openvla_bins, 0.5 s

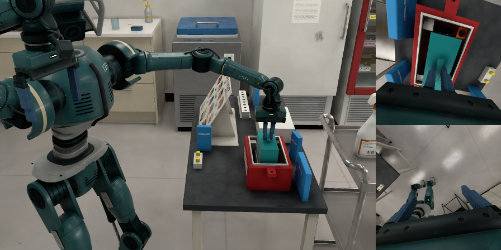R -276 -43 767, 2 89 46, -50 41 -76, 110. L 313 45 1448, 1 88 47, -100 -2 7, 13. Base. Camera 880, -2 -89 -46

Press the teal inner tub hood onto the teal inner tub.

128 128 128 128 128 128 255 128 130 129 128 129 127 1 128 128 128
